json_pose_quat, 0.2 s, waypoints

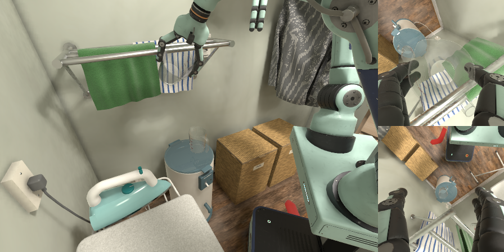R 432 -311 1389, 0 0 -100, 0 100 0, 152, tips 0 -92 177, 15 90 178, -15 90 178. L 695 -4 1281, 53 -18 -83, 81 40 43, 106, tips 0 67 177, 15 -61 179, -15 -62 178. Camera 423 614 1425, 30 -79 -53, -94 -33 -4
{"right": {"position": [0.432, -0.311, 1.389], "rotation": [0.000, 0.000, 1.000, 0.000], "gripper": 0.152, "thumb": [0.000, -0.092, 0.177], "index": [0.015, 0.090, 0.178], "middle": [-0.015, 0.090, 0.178]}, "left": {"position": [0.695, -0.004, 1.281], "rotation": [0.282, 0.542, 0.788, 0.081], "gripper": 0.106, "thumb": [0.000, 0.067, 0.177], "index": [0.015, -0.061, 0.179], "middle": [-0.015, -0.062, 0.178]}}

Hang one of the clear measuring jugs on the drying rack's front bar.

{"left": {"position": [0.710, -0.020, 1.264], "rotation": [0.284, 0.542, 0.787, 0.081], "gripper": 0.091, "thumb": [0.000, 0.045, 0.178], "index": [0.015, -0.041, 0.178], "middle": [-0.015, -0.041, 0.178]}}
